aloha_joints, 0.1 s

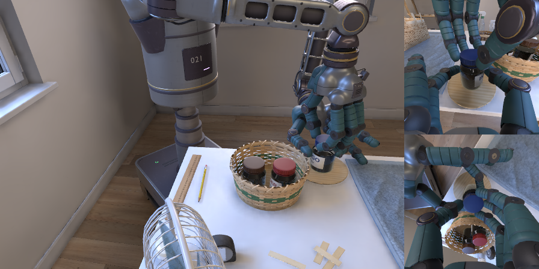R joints 16 91 63 68 87 -81 -119, 799 44 121, -1 0 -100, 99 -14 -1, 54, tips 0 -37 231, 37 23 232, 0 45 235, -37 21 233. L joints 20 83 -5 94 122 69 -100, 795 51 64, 75 -63 -19, -64 -77 1, 64, tips 0 48 232, 37 -140 226, 0 -44 234, -37 -125 232. Torso joints 224. Camera 1239 -660 632, -73 44 -53, 55 83 -8
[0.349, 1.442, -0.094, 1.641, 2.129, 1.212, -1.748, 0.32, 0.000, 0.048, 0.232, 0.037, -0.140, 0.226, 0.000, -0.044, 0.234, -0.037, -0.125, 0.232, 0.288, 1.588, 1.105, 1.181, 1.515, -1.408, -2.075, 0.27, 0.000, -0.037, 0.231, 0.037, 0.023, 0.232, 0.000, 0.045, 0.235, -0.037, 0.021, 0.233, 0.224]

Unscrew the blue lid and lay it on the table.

[0.350, 1.442, -0.096, 1.642, 2.127, 1.214, -1.753, 0.24, 0.000, 0.019, 0.224, 0.037, -0.143, 0.224, 0.000, -0.002, 0.221, -0.037, -0.124, 0.233, 0.280, 1.579, 1.088, 1.175, 1.531, -1.400, -2.486, 0.19, 0.000, -0.012, 0.222, 0.037, 0.013, 0.229, 0.000, 0.024, 0.230, -0.037, 0.016, 0.232, 0.224]
